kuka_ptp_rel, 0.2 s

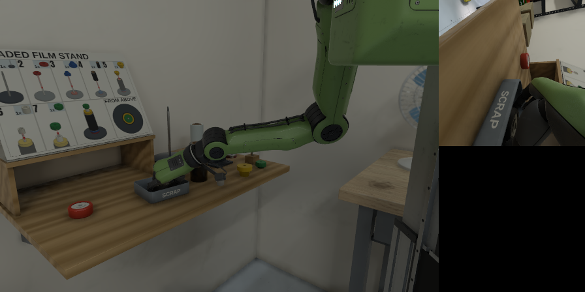R joints -12 27 96 -31 -29, 472 -383 923, 38 -63 -68, 85 52 -1, 37, tips 15 11 124, 15 82 125, 7 45 63, -10 42 56. Torso joints 885. Base. Camera 288 453 1257, 2 -97 -25, -100 -2 0

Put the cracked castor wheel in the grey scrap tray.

GRIP(41.5)
SET_thumb({thumb_x -0.2, thumb_y -3.3, thumb_z 0.0})
SET_index({index_x -0.1, index_y 3.3, index_z 0.0})
SET_middle({middle_x 0.0, middle_y -0.5, middle_z 1.5})
SET_ring({ring_x 0.0, ring_y -0.5, ring_z 1.0})
